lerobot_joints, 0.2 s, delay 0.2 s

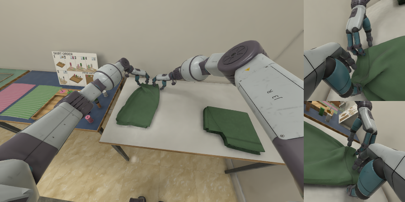R joints 113 9 -146 50 -151 -33 -104, 911 28 33, 9 22 -97, 36 90 24, 50, tips 21 23 153, 30 93 154, 6 94 154. L joints 80 26 -49 52 88 -60 -57, 926 169 53, 6 -12 -99, -46 87 -14, 46, tips 21 -25 153, 30 -91 155, 6 -91 154. Torso joints 482. Base. Camera 192 8 661, 65 7 -76, 11 -99 0
{"right_j1.pos": 113.2, "right_j2.pos": 8.6, "right_j3.pos": -145.7, "right_j4.pos": 50.4, "right_j5.pos": -150.9, "right_j6.pos": -32.9, "right_j7.pos": -103.7, "right_grip.pos": 42, "right_thumb_x.pos": 21.4, "right_thumb_y.pos": 23.1, "right_thumb_z.pos": 153.0, "right_index_x.pos": 29.7, "right_index_y.pos": 93.2, "right_index_z.pos": 154.3, "right_middle_x.pos": 5.7, "right_middle_y.pos": 93.7, "right_middle_z.pos": 154.4, "left_j1.pos": 79.7, "left_j2.pos": 25.8, "left_j3.pos": -48.9, "left_j4.pos": 51.6, "left_j5.pos": 88.2, "left_j6.pos": -60.5, "left_j7.pos": -56.9, "left_grip.pos": 39, "left_thumb_x.pos": 21.3, "left_thumb_y.pos": -24.6, "left_thumb_z.pos": 153.4, "left_index_x.pos": 30.0, "left_index_y.pos": -91.2, "left_index_z.pos": 154.8, "left_middle_x.pos": 5.9, "left_middle_y.pos": -91.1, "left_middle_z.pos": 154.3, "t1.pos": 481.7, "forward.pos": 0.0, "left.pos": 0.0, "turn_left.pos": 0.0}

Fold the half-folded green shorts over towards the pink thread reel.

{"right_j1.pos": 112.4, "right_j2.pos": 8.4, "right_j3.pos": -145.7, "right_j4.pos": 49.5, "right_j5.pos": -150.9, "right_j6.pos": -33.1, "right_j7.pos": -103.9, "right_grip.pos": 43, "right_thumb_x.pos": 21.5, "right_thumb_y.pos": 22.5, "right_thumb_z.pos": 153.1, "right_index_x.pos": 29.7, "right_index_y.pos": 93.3, "right_index_z.pos": 154.3, "right_middle_x.pos": 5.7, "right_middle_y.pos": 93.4, "right_middle_z.pos": 154.1, "left_j1.pos": 79.4, "left_j2.pos": 25.3, "left_j3.pos": -48.8, "left_j4.pos": 50.6, "left_j5.pos": 88.2, "left_j6.pos": -60.2, "left_j7.pos": -57.8, "left_grip.pos": 39, "left_thumb_x.pos": 21.2, "left_thumb_y.pos": -24.4, "left_thumb_z.pos": 153.4, "left_index_x.pos": 29.9, "left_index_y.pos": -91.5, "left_index_z.pos": 154.9, "left_middle_x.pos": 5.9, "left_middle_y.pos": -91.2, "left_middle_z.pos": 154.2, "t1.pos": 481.7, "forward.pos": -0.1, "left.pos": 0.0, "turn_left.pos": 0.0}
